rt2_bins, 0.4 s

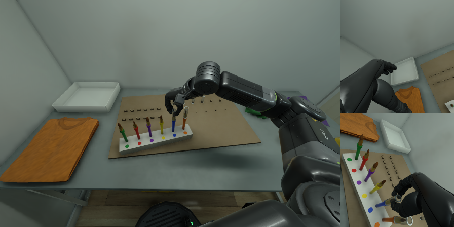R 443 -155 997, 0 -1 -100, 85 52 -1, 11, tips 15 34 124, 24 59 125, 6 61 125, -10 43 56, -22 42 51. L 524 152 1371, 0 0 -100, -100 0 0, 96, tips 15 12 123, 21 -106 124, 4 -106 125, -13 -107 122, -28 -104 102. Base. Head -17 44. Camera 94 -25 1376, 66 -21 -72, -29 -96 1

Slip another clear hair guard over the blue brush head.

0 128 129 129 128 128 128 221 127 119 131 129 133 129 128 134 130 128 128 128 128 128 128 128 128 128 128 128 128 0 128 128 128 128 128 128 128 128 128 128 128 128 128 128 128 128 128 128 128 128
